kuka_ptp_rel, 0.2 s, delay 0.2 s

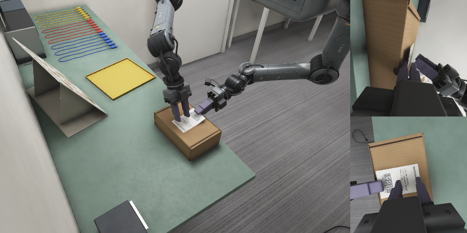R joints 57 20 -79 79 -64 -14 43, 465 14 930, -3 38 -92, 100 8 0, 34. L joints -18 -2 -51 86 55 5 92, 385 17 912, 96 8 -25, 25 2 97, 8. Torso joints 572. Base. Camera 891 580 1622, -41 -59 -70, -84 54 3

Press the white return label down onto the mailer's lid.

R: PTP_REL {A1 -0.35, A2 -0.62, A3 -0.29, A4 -1.24, A5 0.75, A6 0.10, A7 -0.79}
L: PTP_REL {A1 -2.07, A2 0.54, A3 -0.80, A4 1.23, A5 0.80, A6 1.30, A7 -0.36}
L: GRIP(9.3)
